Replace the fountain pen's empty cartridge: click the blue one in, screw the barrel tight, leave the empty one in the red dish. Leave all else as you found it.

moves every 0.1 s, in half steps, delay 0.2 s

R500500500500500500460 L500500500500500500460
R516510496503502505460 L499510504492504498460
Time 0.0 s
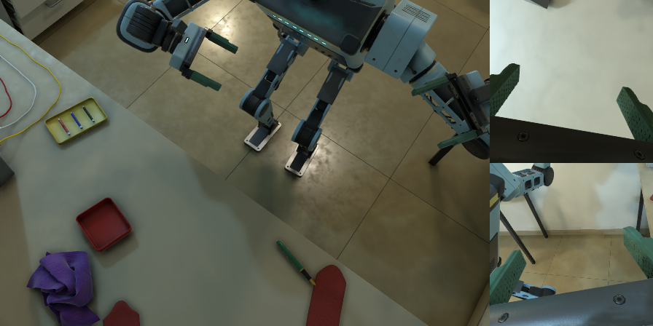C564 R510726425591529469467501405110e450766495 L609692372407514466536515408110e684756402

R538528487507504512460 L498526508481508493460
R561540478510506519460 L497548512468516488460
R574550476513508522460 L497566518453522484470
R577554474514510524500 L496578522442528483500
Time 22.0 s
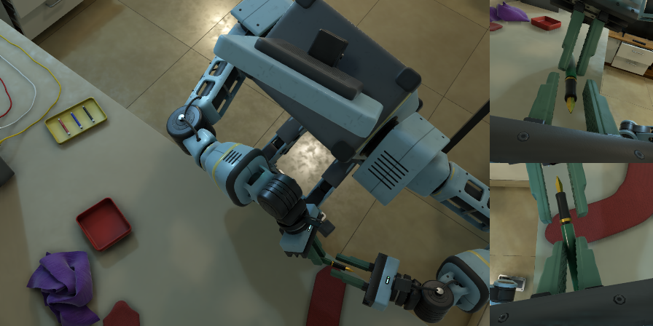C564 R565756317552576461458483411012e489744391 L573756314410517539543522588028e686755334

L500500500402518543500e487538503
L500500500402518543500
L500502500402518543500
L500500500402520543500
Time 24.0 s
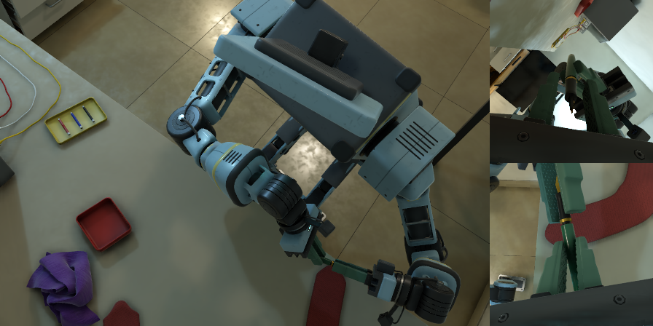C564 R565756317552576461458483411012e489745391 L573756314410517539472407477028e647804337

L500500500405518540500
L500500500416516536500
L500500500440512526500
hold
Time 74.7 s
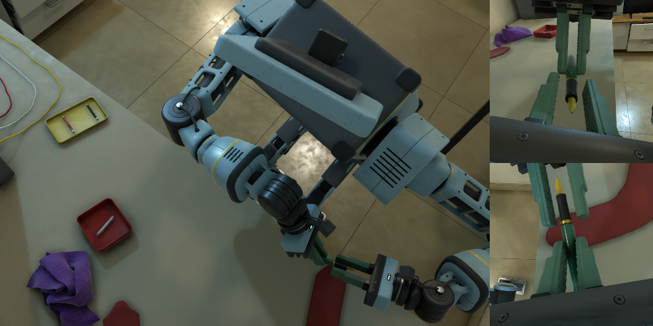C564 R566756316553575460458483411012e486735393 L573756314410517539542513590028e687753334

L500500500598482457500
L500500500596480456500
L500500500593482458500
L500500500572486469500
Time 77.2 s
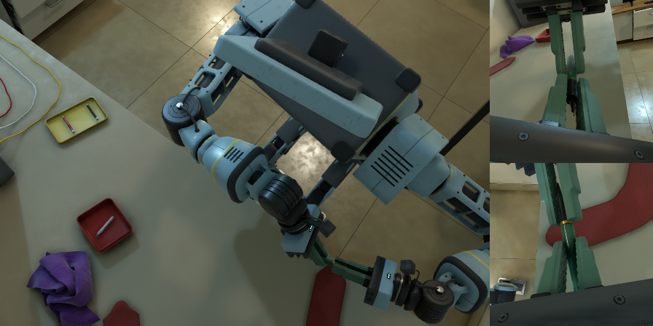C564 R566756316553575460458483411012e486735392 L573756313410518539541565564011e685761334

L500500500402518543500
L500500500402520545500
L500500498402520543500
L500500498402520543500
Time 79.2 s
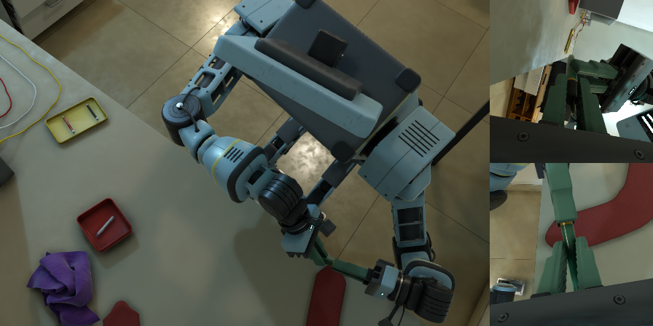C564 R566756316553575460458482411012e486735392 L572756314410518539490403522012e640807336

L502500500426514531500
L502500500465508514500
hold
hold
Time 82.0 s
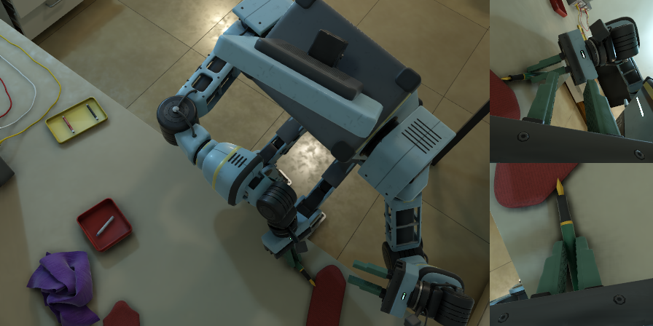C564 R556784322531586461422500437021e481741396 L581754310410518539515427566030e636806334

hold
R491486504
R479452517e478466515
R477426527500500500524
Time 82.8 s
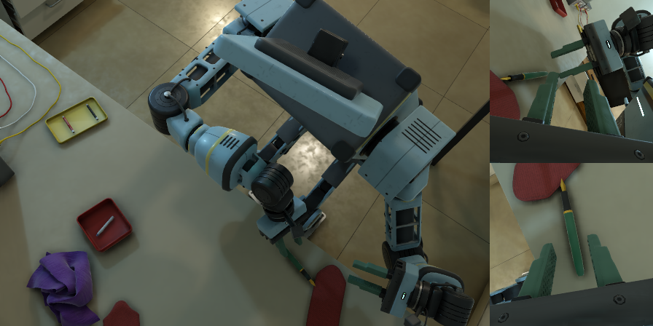C564 R551769328531587461422500438045e476732399 L581754310410517539515427566030e636806334

hold
hold
hold
hold
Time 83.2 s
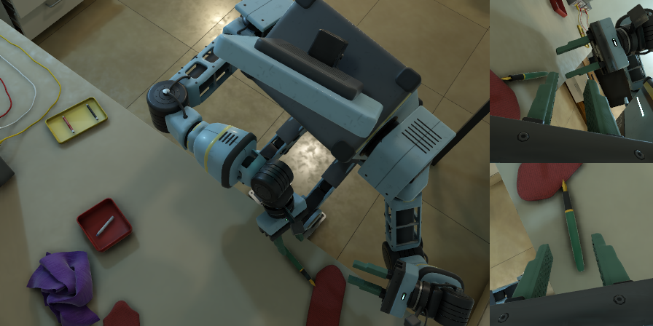C564 R551768328531587461422500438045e476732399 L581754310410517539515427566030e636806334

hold
hold
hold
hold
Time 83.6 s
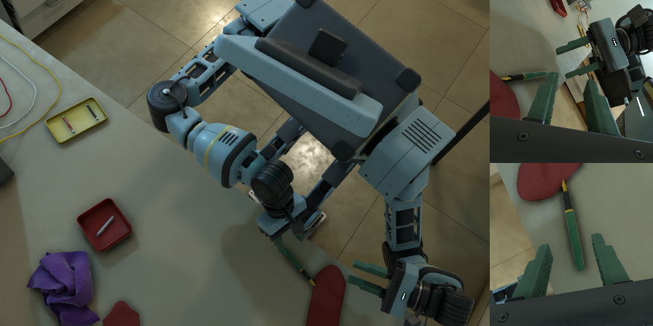C564 R551768328531587461422500438045e476732399 L581754310410517539515427566030e636806334

done
